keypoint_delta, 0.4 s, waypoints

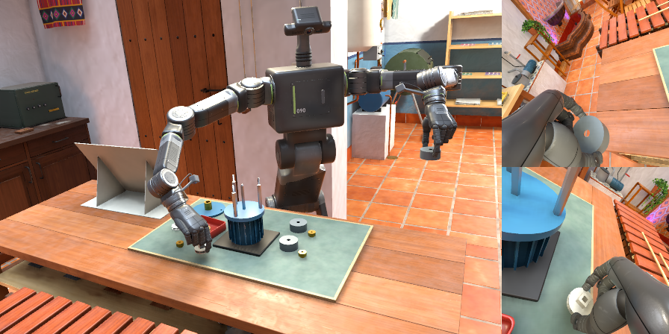R -196 627 1093, 7 99 7, 72 0 -70, 22, tips 15 21 125, 16 71 125, 6 45 63, -10 41 56, -22 41 51. L 513 404 1189, -10 99 0, -2 0 100, 35, tips 15 -13 124, 15 -80 125, 6 -45 62, -10 -43 56, -22 -42 51. Base. Camera 1519, -2 33 94, 100 7 0

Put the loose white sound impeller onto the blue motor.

R501487502512501491490501509t501515497i501487497m500500500r500501500l501499501 L501500500500500486499500517t501487499i501513499m500500500r500500500l501500500 B500500500
